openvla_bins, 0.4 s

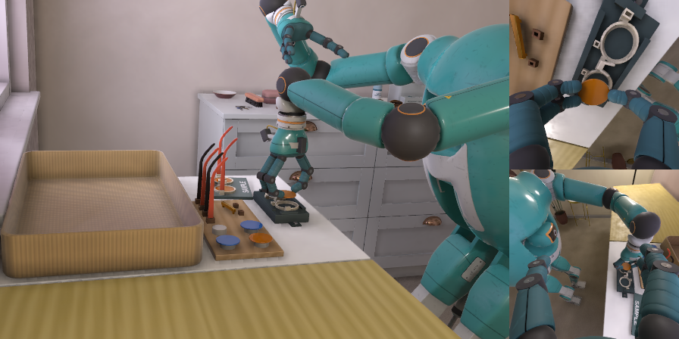R 143 -267 1314, 40 67 -62, -89 11 -45, 126, tips 0 -75 146, 12 74 147, -12 74 147. L 66 54 1215, -6 96 27, 77 -13 63, 34, tips 0 27 130, 12 -24 130, -12 -25 131. Base. Camera 432, 7 -96 -28

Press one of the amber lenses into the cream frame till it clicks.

128 128 128 128 128 128 255 128 128 128 128 128 128 128 128 128 130 138 133 128 128 128 38 128 128 128 128 128 128 128 128 128 128 128 128
